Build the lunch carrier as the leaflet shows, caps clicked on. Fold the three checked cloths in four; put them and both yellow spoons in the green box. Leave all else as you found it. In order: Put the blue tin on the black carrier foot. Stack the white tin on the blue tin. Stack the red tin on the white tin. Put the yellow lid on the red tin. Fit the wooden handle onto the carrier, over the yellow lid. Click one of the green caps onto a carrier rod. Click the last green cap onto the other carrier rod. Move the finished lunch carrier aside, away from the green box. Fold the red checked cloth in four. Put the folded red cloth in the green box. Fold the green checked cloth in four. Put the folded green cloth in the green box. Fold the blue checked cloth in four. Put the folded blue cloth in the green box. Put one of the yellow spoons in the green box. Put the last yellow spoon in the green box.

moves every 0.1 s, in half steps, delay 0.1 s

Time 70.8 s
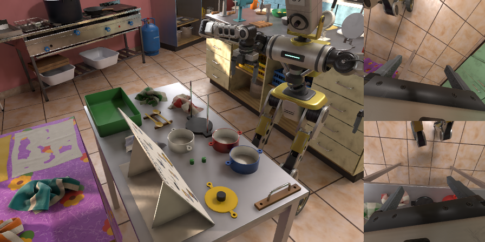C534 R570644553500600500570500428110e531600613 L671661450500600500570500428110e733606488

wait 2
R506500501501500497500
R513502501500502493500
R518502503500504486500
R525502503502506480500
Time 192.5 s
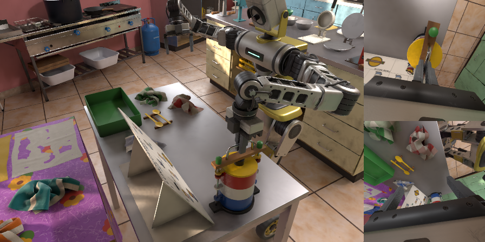C534 R494617572509591459598500522110e516606650 L541636409500600500545500411007e610600421

hold
hold
hold
hold
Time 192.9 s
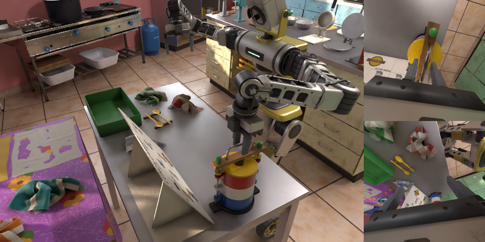C534 R495617573509591459598500522110e516606650 L541636409500600500545500411032e610599421

hold
hold
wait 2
L500502500
L499504498
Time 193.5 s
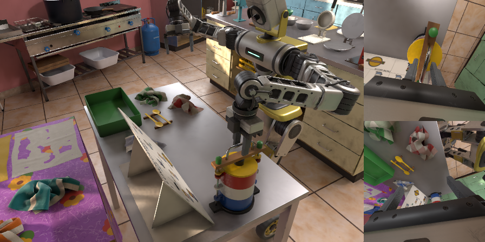C534 R495617573509591459598500522110e516606650 L541636409500600500545500411032e610600421

hold
hold
R500500500500500500497
R502504499502504499500 L500496500
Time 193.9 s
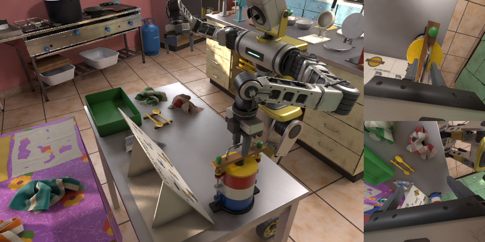C534 R495617573509591459598500522108e516606650 L541637409500600500545500411032e610600421

R502510499503510501491 L500490500
R504516500506518501500 L500470500
R507522500510526501491 L499452503
R509528499512530500500 L500448512498506501500
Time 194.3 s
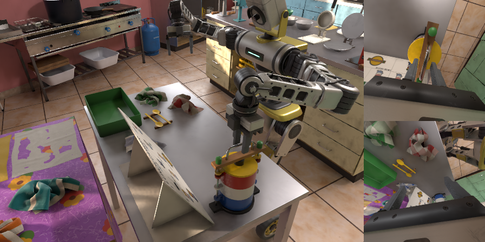C534 R495619572505592461599500512089e516606651 L541632409500600500545500411032e609599421

R509532499511532498494 L501458525499512503500
R508534497511534498500 L503474543499520503500
R508536497511534498494 L504490559499528503500
R508536497510532496500 L503500569499534503500
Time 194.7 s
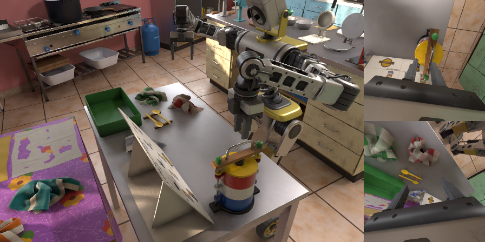C534 R497627572497595469599499487077e517606651 L542625416498600500534500406032e609596421

R506536499511532495494 L503504573500536504500
R506536499511532495500 L503504576500536504500
R507536496510534496494 L505504577500536504500e507496500
R507536496511534498500 L505504577500536504500e503496501
